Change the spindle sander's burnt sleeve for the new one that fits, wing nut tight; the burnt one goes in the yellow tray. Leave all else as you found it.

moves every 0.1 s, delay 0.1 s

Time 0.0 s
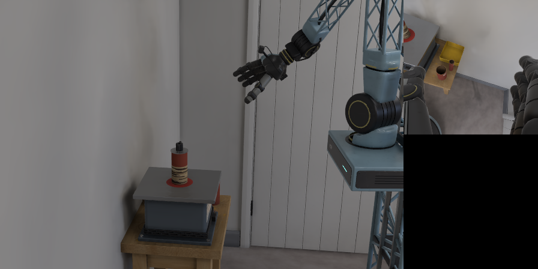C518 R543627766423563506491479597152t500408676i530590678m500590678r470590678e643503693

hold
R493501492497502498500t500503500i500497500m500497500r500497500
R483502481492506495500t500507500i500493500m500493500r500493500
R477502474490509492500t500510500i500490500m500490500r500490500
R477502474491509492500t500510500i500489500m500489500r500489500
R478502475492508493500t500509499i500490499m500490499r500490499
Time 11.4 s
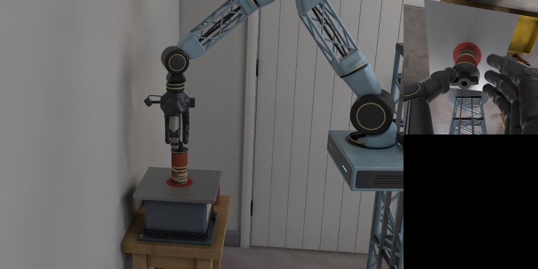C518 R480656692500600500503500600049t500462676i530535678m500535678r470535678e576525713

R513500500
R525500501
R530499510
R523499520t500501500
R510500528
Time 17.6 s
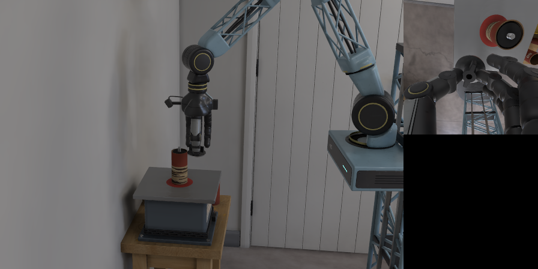C518 R501659668499600501508499600019t500476677i530535678m500518678r470535678e587517701

R502564498t500508498e462522503
R501562501e461524503
R501547501e470520501
R500531500
R500517501
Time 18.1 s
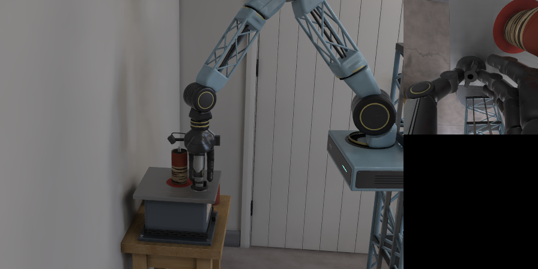C518 R501684668500600500507500600018t500478677i530535678m500519678r470535678e570527701

R500510501
hold
R500501500
hold
hold
Rt500499500m500494498
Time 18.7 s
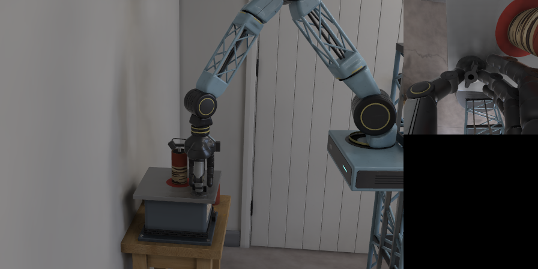C518 R501685668500600500507500600020t500477676i530535678m500520678r470535678e569528701

R500500500m500498499
Rm500501500
R500499500i500501500r500501500
R500492500i500502500m500501500r500502500
R500482500t500499500m500501500
R500468500t500497500i500504500m500503500r500504500
R499457500t500491500i500507500m500509500r500507500
R498449503500500501500t500485500i500510500m500514500r500510500e532481504
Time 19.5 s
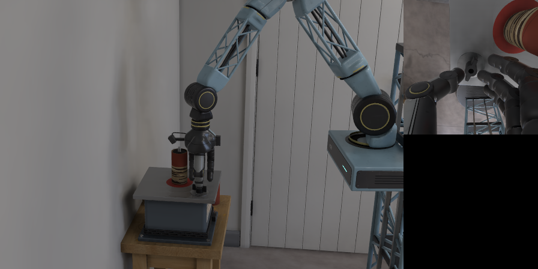C518 R501673668499600500508500600026t500475676i530539678m500524678r470539678e577523701

R496448507500499503500t500484500i500511500m500515500r500511500
R490452516500497507500t500485499i500512500m500514500r500512500
R483459525501496512500t500486499i500512500m500512500r500512500
R477477535501496518500i500508500m500509500r500508500
R474495540501496521500i500504500r500504500
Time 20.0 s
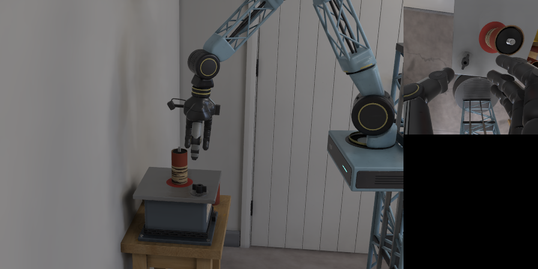C518 R494651677482598500502500600067t500454676i530555678m500544678r470555678e595513703

R476507537501497520500i500499500r500499500
R480510530501498517500
R489507517501499511500i500497500r500497500
Ri500497500r500497500
R500501500i500497500r500497500
